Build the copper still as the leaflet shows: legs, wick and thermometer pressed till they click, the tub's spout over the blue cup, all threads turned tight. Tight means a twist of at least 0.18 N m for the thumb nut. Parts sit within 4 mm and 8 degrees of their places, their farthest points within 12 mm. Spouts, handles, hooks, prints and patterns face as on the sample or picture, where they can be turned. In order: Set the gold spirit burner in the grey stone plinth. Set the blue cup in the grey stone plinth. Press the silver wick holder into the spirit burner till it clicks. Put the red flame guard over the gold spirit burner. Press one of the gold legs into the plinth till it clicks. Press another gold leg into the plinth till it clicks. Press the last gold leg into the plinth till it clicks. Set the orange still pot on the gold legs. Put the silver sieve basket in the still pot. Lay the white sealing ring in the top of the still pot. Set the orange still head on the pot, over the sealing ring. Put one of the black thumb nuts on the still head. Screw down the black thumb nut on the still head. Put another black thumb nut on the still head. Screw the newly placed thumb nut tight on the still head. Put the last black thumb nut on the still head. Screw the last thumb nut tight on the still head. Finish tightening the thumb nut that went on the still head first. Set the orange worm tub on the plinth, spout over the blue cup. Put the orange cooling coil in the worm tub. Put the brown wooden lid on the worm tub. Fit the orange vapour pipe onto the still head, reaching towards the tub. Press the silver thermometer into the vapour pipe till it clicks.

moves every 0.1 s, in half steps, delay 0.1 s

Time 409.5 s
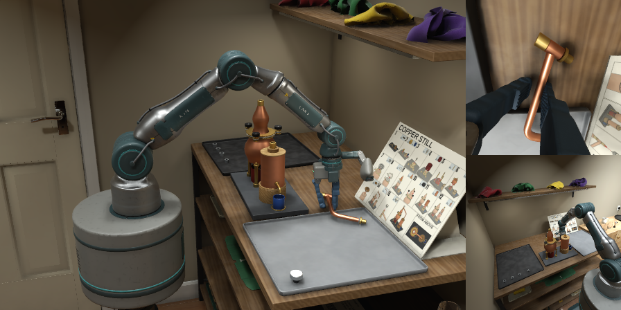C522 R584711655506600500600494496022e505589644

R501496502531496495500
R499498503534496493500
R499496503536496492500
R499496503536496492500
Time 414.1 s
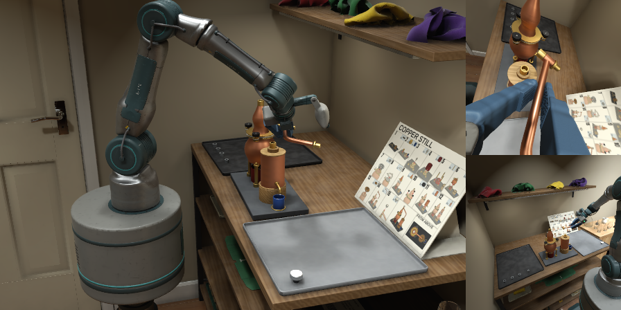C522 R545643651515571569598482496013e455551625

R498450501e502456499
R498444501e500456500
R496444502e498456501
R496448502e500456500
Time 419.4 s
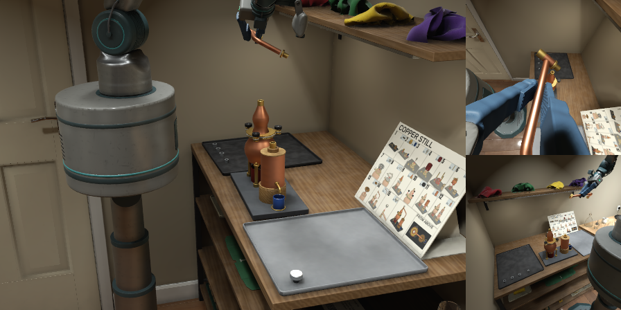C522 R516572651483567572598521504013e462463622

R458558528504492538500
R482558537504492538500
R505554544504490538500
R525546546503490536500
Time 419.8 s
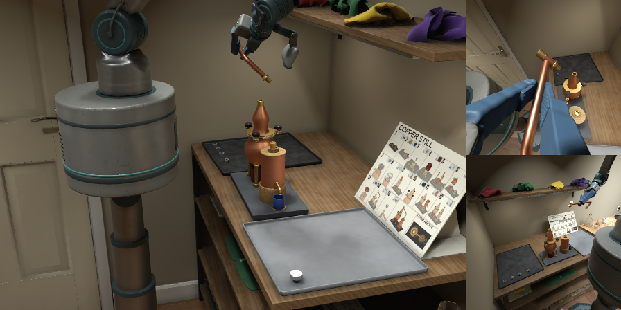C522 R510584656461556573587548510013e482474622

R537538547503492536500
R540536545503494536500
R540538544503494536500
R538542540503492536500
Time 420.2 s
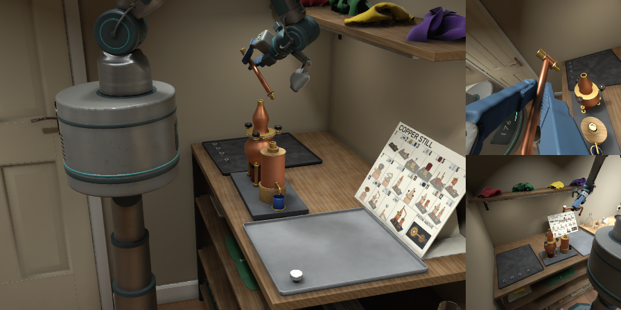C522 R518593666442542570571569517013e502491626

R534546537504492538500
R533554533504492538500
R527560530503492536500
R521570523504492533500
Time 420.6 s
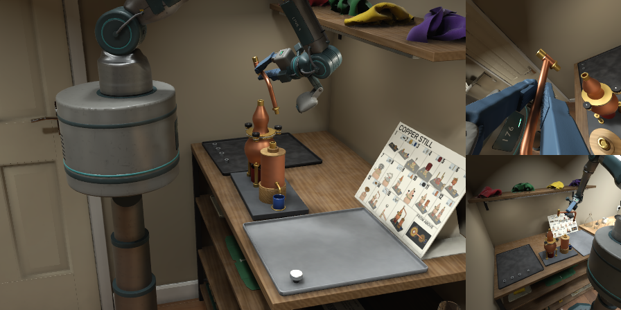C522 R525602672430525567551583522013e514508630

R515578519502494530500
R508576512502496519500
R503566507500498509500
R499546503
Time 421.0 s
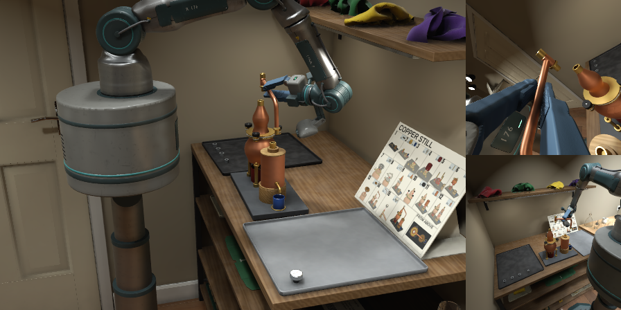C522 R529619676422508563530592526013e525537634

R496528502500502500500
hold
R497502499
hold
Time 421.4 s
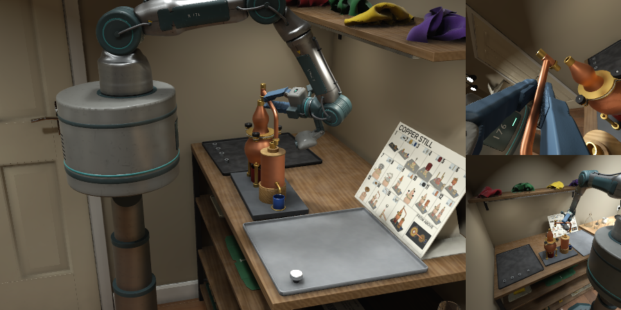C522 R529625676423507563530592526013e526541634

hold
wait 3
R495496513
R495496527501500502500
R491496544503500503500
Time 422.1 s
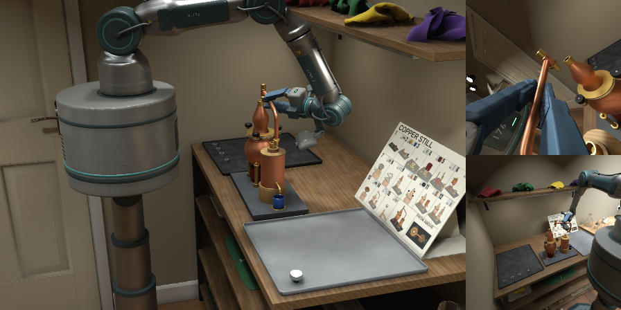C522 R529625677423507563530592526013e526541635

R491496552503500503500
R492496545503500503500
R494496531
R495496513
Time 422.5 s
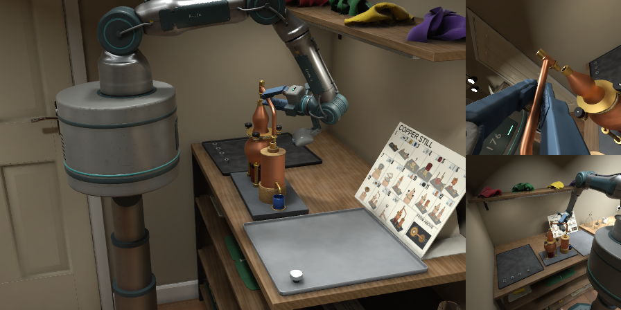C522 R528625687422504563527592528013e526543641

R495496504500502500500
R497496499
hold
hold
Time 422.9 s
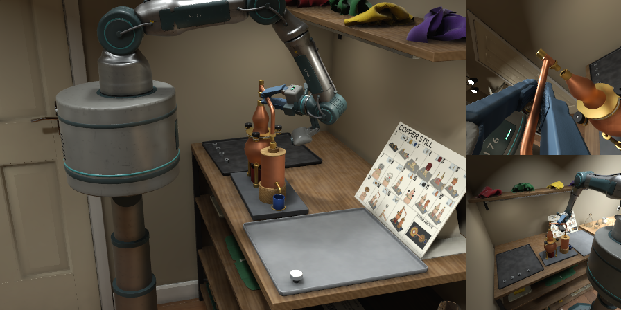C522 R528624688423503564528592528013e526542642

hold
R496498500
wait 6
R496500500
R496504500502500499500
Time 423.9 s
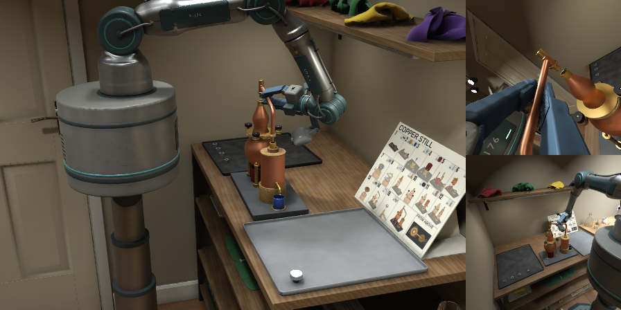C522 R528624688423503564528592528013e526542642

R498506501
R498504501
R496504502
R496506500
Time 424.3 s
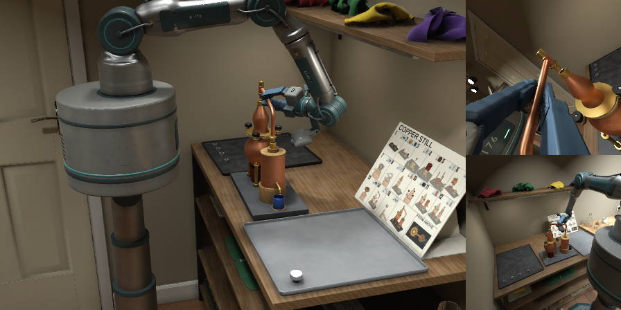C522 R528626688423503564528592529013e526544642

R495506502
R494504505
R493500508
hold
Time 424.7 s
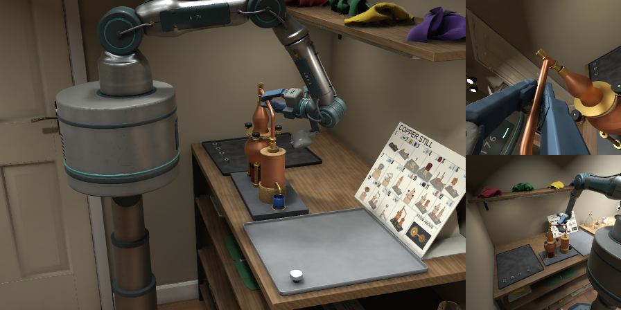C522 R528627688423504564528592528013e526545642

R495500504
R496504502500500500500
R496506502
R496508502499500498500
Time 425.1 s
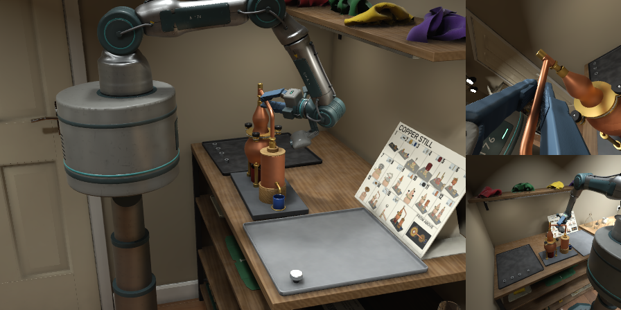C522 R527628688423504564528592528013e526545642

R496508502500500500500
R496508502500500500500
R496508502
R496508502
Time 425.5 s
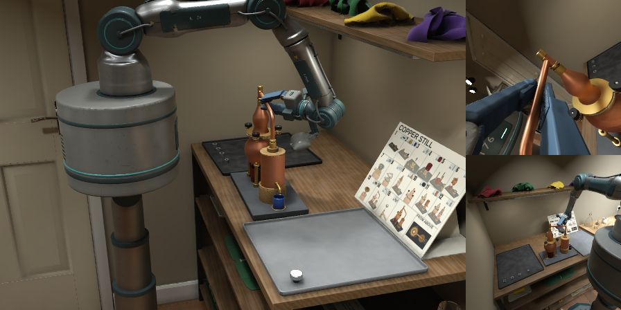C522 R527630689423506564528592526013e526546642

R496510502
R496510502
R496496502
hold
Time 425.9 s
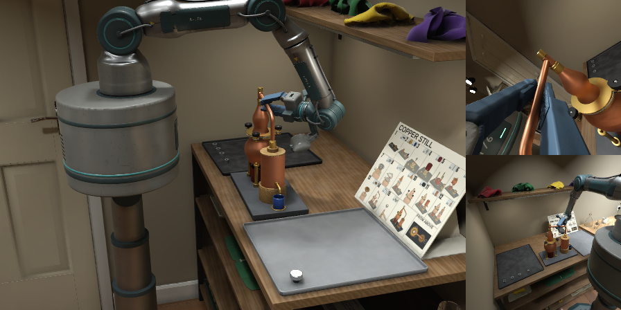C522 R527631689423505564528592527013e526547642

hold
R496498500
hold
R496498500500500500500
R496500500500500500515
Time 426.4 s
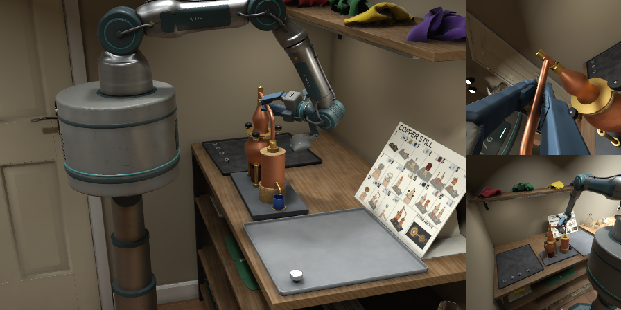C522 R527630689423505564528592527013e526546642

R496502500
hold
hold
R498498501
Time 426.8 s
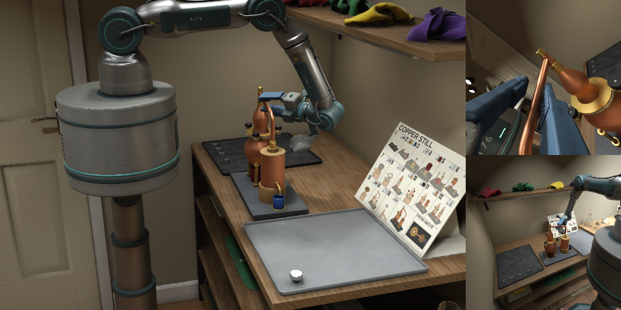C522 R527631689423505564528592527028e526547642

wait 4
R501500497
R508502494
R519500485
R530496473
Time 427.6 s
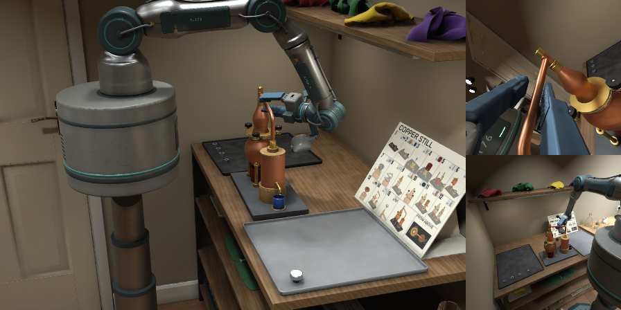C522 R529632688423505564528592527028e526549641

R544492460
R551490453502500499500
R545482460501500497500
R531474471
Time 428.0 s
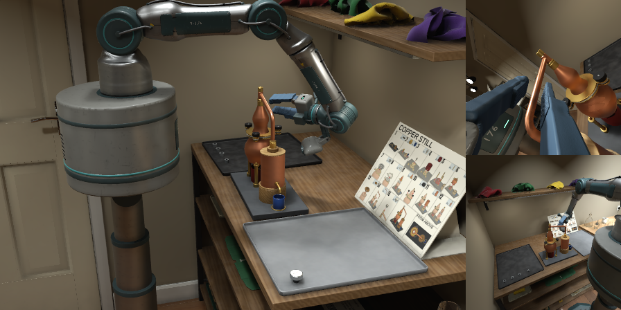C522 R539630679423505564529592527028e527554636

R512474479500500496500
R500484476500500496520
R496498458500500491500
R497512435499498483500
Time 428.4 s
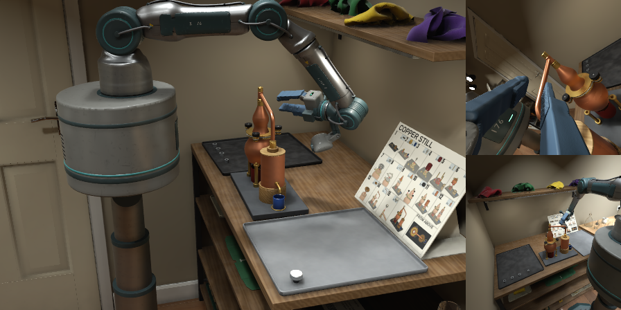C522 R542627674423507564531591527028e527551632

R497524411497498473500
R498532398497496464500
R497536392497494455500
R499540391496492451500
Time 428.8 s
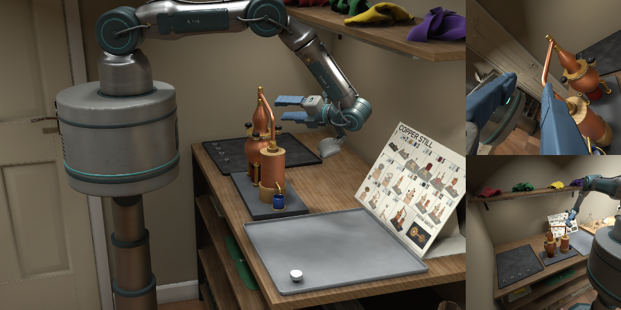C522 R542632655426524563549583527048e526545620

R500540393493492451500
R500542393493490451500
R500542393491486451500
R501542390491484451500
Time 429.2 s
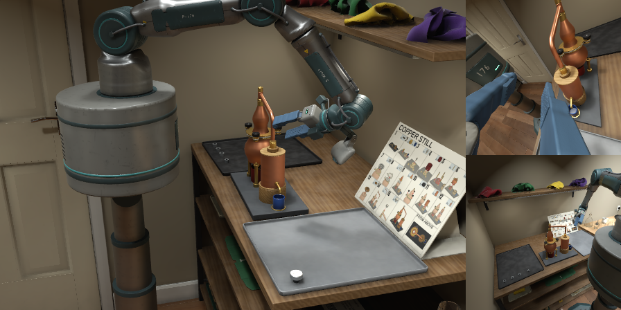C522 R542641632435550558573562529048e522537608

R501542390489482452500
R501542390487482453500
R501542392487482453500
R502544394486480456500
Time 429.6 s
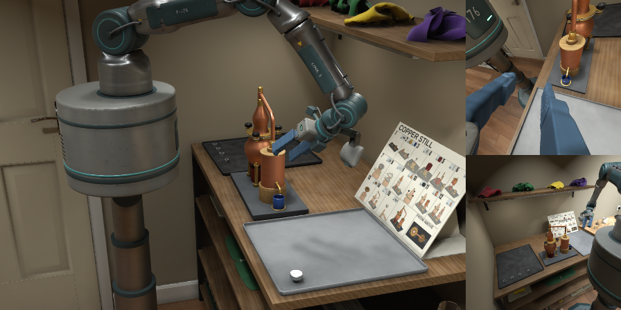C522 R543651609450573547586537535048e517530598

R502546394485478456500
R502550394483478457500
R503552395483478457500
R504554397481476458500
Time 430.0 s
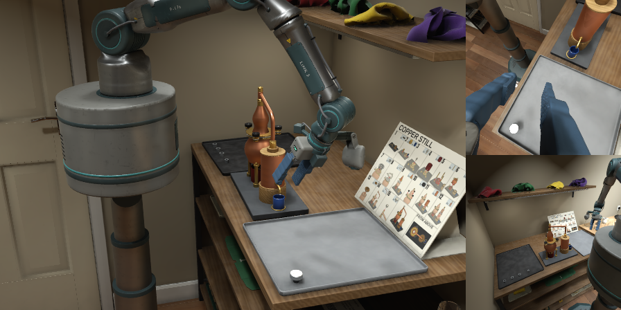C522 R544661587469589534588513546048e512527589

R503560400477474460500
R503564404476476462500
R503572411477478464500
R502578418479480468500
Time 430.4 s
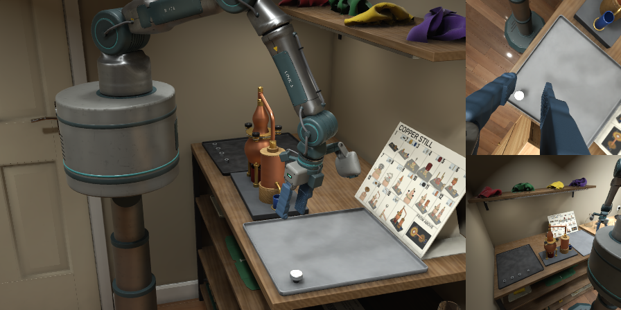C522 R546674566491598518579497561048e509530580

R501586434483484477500
R499588450486488484500
R500582471491494489500
R499568487495498494500
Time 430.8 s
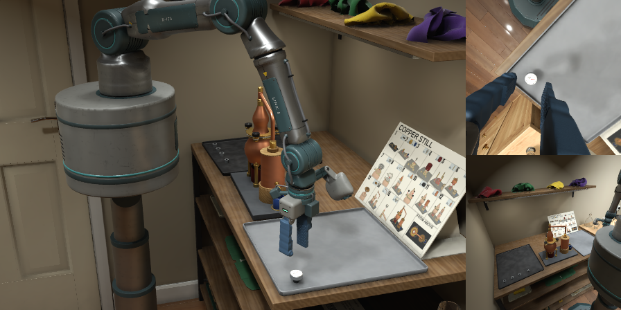C522 R546692553504600508571492570048e508544574

R499546498
R498526501
R498510501
hold
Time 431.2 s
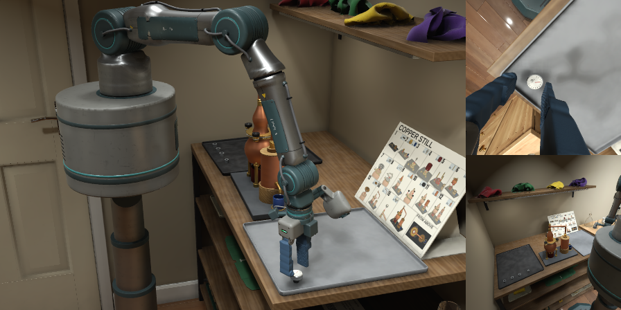C522 R546701552506600506571491570048e508551573

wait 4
R499496503
hold
hold
hold
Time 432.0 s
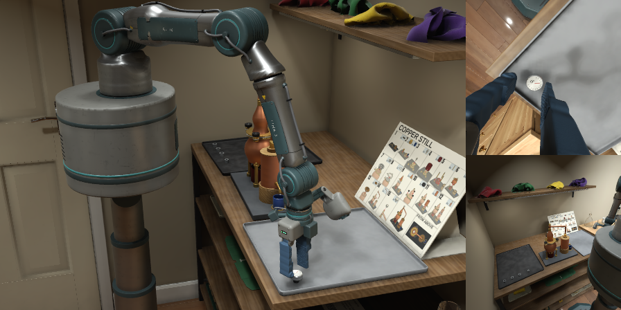C522 R547701552506600506571491570048e508551573

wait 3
R499504507
R501512513501500497500
R500524509
R496528502
R493526499
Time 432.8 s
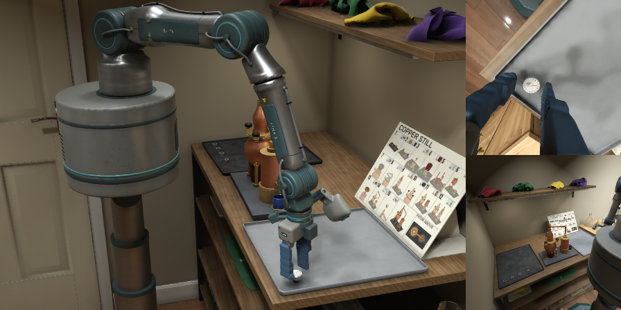C522 R547705553507600507571490570048e509556573

R495516498
hold
hold
hold
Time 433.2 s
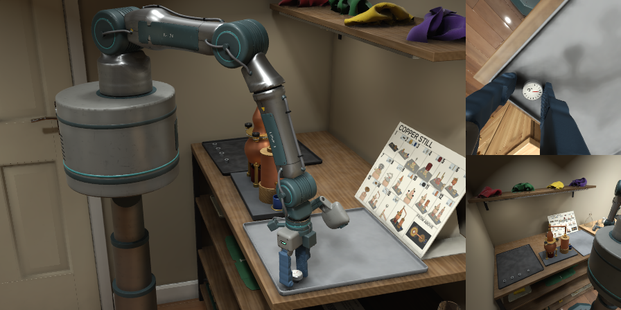C522 R546709553507600507571490570048e508558573

R496498502500500500476
hold
hold
hold
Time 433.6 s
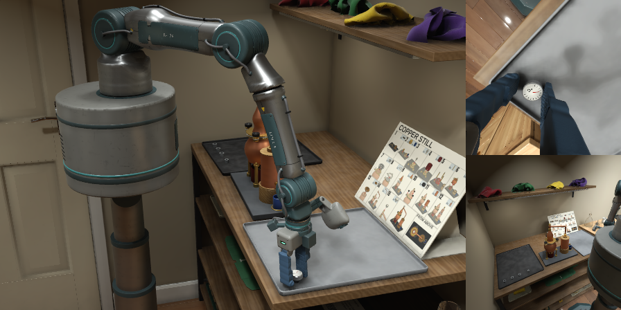C522 R546709553507600507571490570033e508558573

R499496503
hold
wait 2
R498488501
R498478501
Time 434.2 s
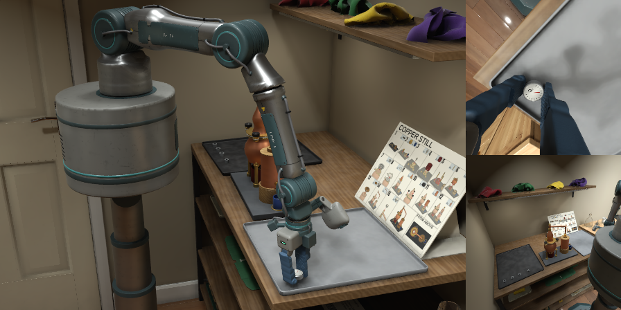C522 R546708553507600507571490570033e508558573

R498466501
R497454503
R498432510
R495414518
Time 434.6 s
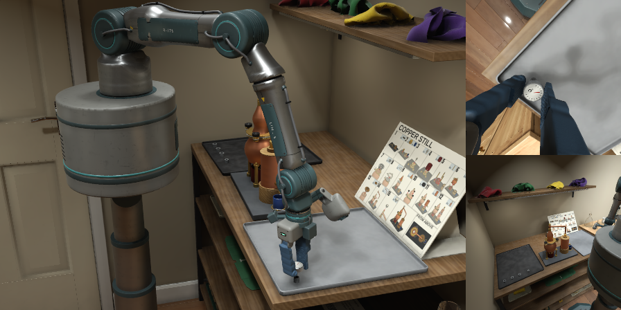C522 R546699554507600507571490570033e508548573

R493402532
R492398545
R492402559
R490408570
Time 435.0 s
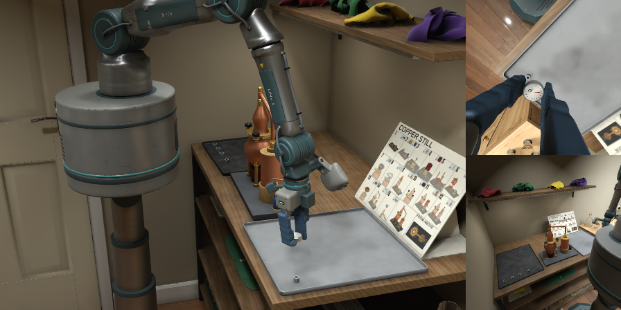C522 R545679562508600506571490570033e507528580

R489414577
R490420584502502499500
R488426589
R487430592
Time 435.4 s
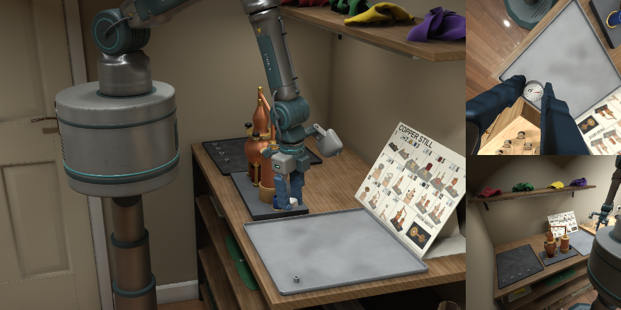C522 R544665576508599506571490569033e506514588

R487434594
R487438596
R487442598
R486444601
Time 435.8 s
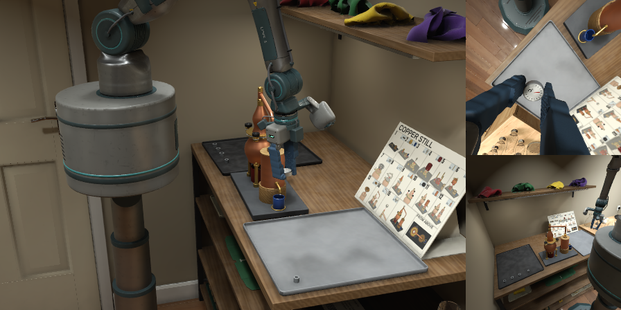C522 R541650598508599506571490569033e503497606

R487448602503502501500
R487450602
R488452604
R486452605
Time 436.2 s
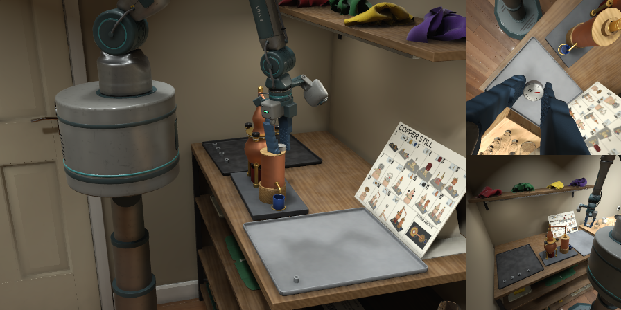C522 R539640619508599506572490568033e498487621

R486454605
R487454607
R487456607
R487456607
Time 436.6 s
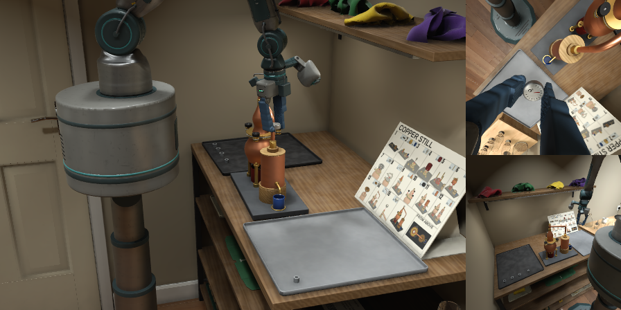C522 R536631640508600506572490568033e491480635

R486456605503502501500
R486456605
R487458607
R487458607
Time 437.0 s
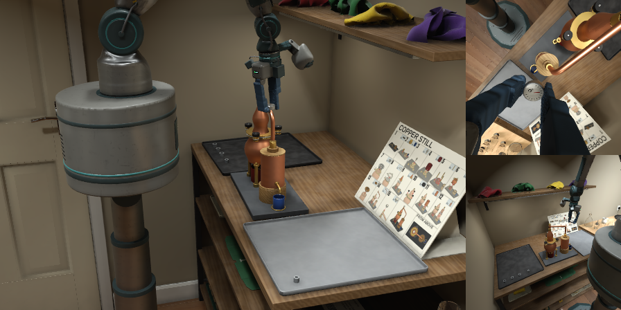C522 R534623662508600506573490568033e483475647

R487458607
R487460607
R487462607
R485464603
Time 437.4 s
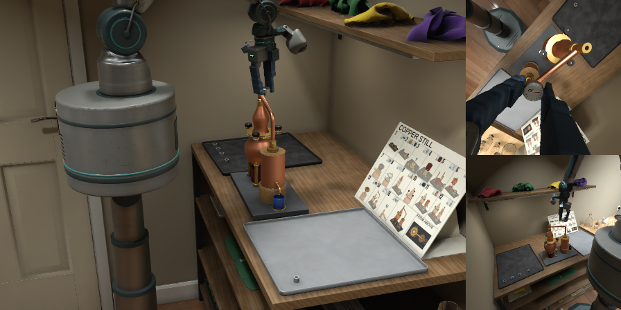C522 R531615684508600506573490568033e476473656

R487470592
R489478577
R493490558
R495500537
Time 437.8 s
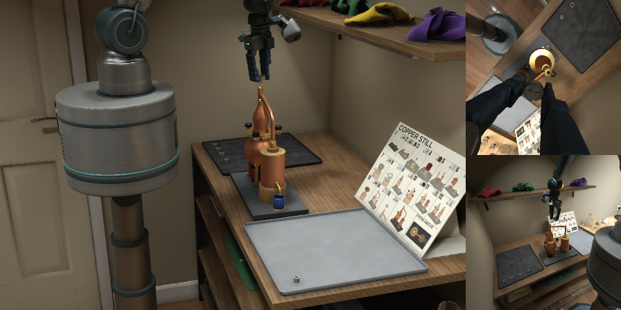C522 R529611701508600506573490568033e473473663

R497510517
R497512503
R497508499
R498502496
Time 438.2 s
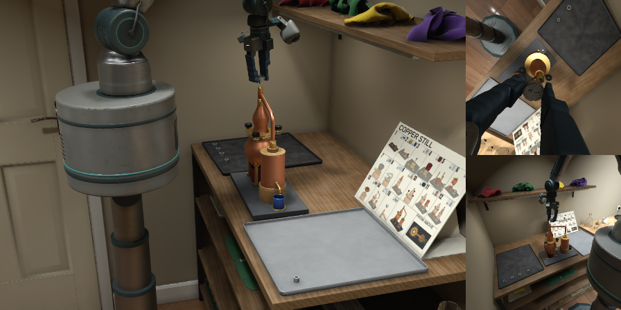C522 R529613704508600506573490568033e474475665

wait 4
R498498496
R498498495
hold
R498496495
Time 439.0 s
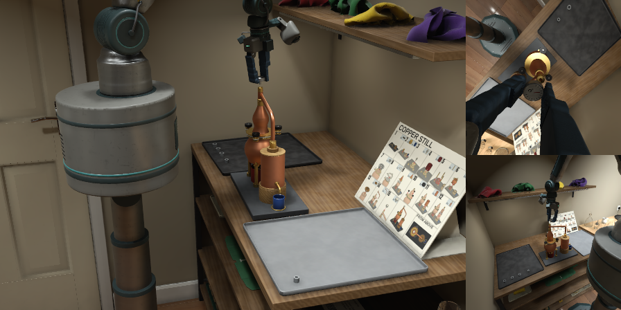C522 R529613703508599506573490568033e474475665

hold
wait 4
R499500498
R499500503
R499502507500502500500
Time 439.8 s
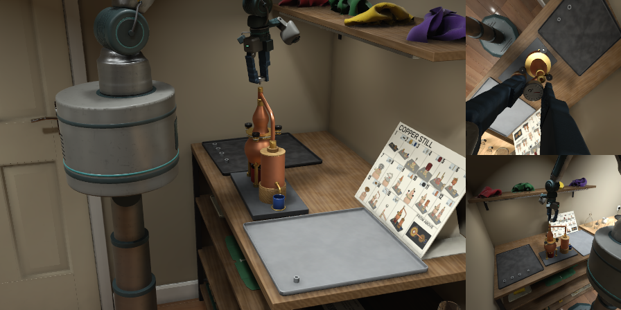C522 R529613703508599506573490568033e474475665

R499502507
R499504507
R500502509
R500502509
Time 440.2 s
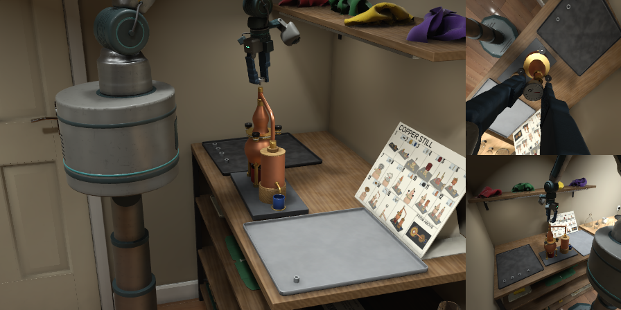C522 R529615705508600506574490567033e475476667

R501504506
R499508503
R498508501
R497508499
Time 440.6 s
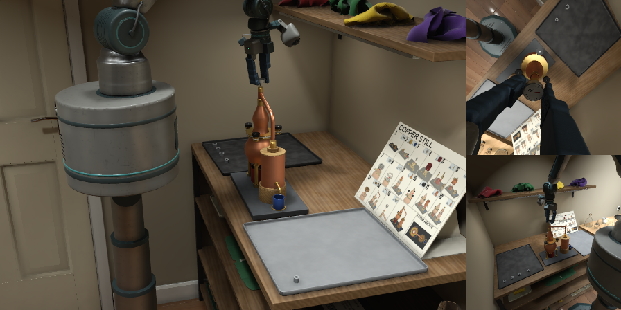C522 R530616707508600506573490567033e476477669

R498508496
R498510496
R498510496
R498512496
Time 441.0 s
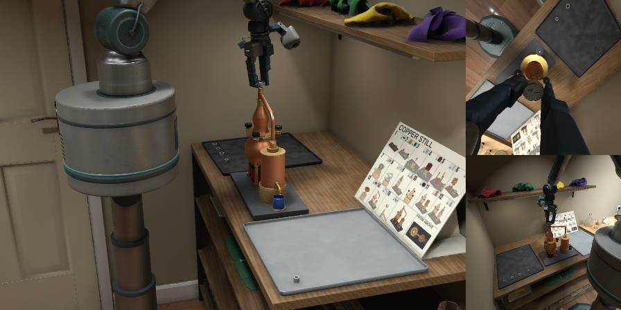C522 R530618707508600506573490567033e477478669

R498512496
R498512496
R498512496
R498510496
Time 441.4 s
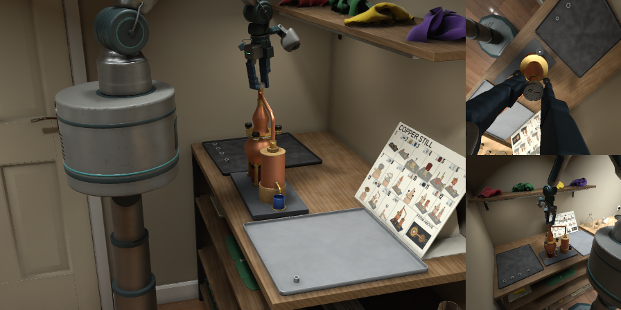C522 R530620707508600506573490567033e478480670

R498498496
hold
hold
hold
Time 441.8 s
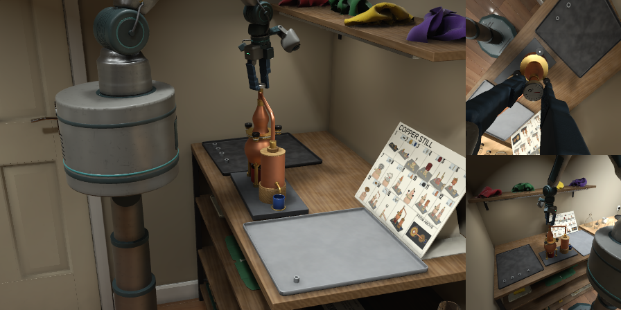C522 R530620707508600506574490567033e478479670

hold
hold
R497498497500500500510
hold
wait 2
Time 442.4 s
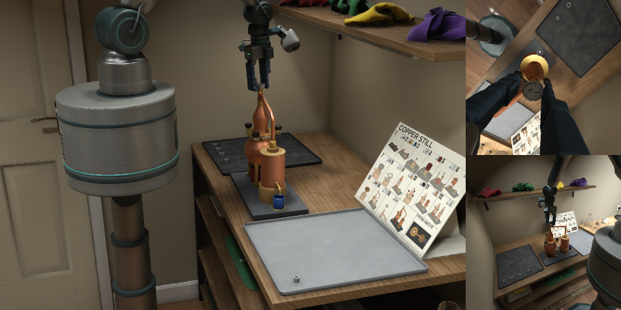C522 R530620707508600506574490567043e478479670

R498496496
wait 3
R500492500
R503484501
R502472499
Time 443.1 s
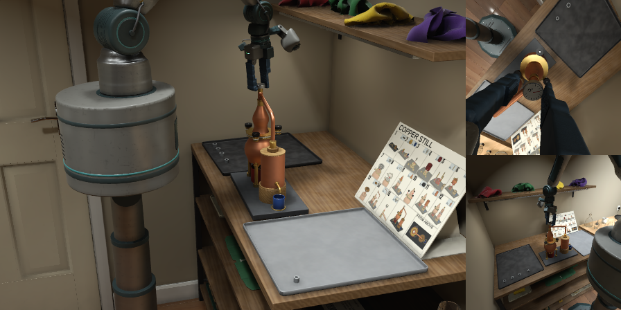C522 R530619708508600506574490567043e477479670

R498462496
R487452495
R470446492501500502540
R444446484501500502540
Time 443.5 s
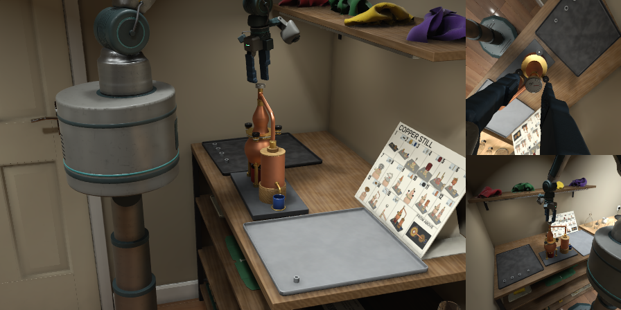C522 R528610707507600506574490567043e472474666

R422450478500500500540
R408458476500500500536
R410466477
R423474480
